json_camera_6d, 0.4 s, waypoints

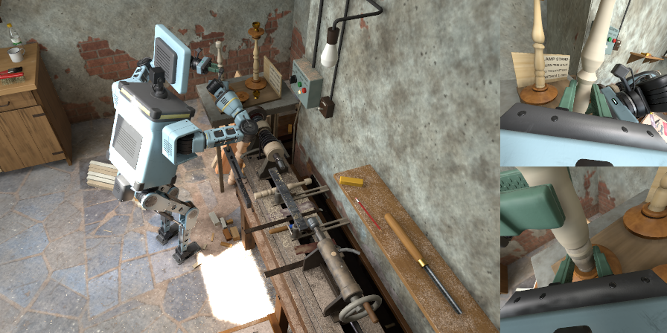R -165 -488 2306, 11 -29 95, 99 8 -10, 34. L -171 -555 2231, 94 26 -21, -33 70 -64, 27. Base. Camera 2450, -1 -69 -72
{"right": {"position": [-0.165, -0.488, 2.306], "rotation": [0.049, -0.954, -0.294, 0.992, 0.080, -0.096], "gripper": 0.034}, "left": {"position": [-0.171, -0.555, 2.231], "rotation": [0.016, -0.671, -0.742, -0.335, 0.695, -0.636], "gripper": 0.027}, "base": [0.000, 0.000, 0.000]}

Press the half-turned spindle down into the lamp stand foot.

{"right": {"position": [-0.164, -0.482, 2.314], "rotation": [0.077, -0.956, -0.282, 0.987, 0.113, -0.114], "gripper": 0.000}, "left": {"position": [-0.169, -0.550, 2.236], "rotation": [0.028, -0.669, -0.743, -0.372, 0.683, -0.629], "gripper": 0.000}, "base": [0.000, 0.000, 0.000]}
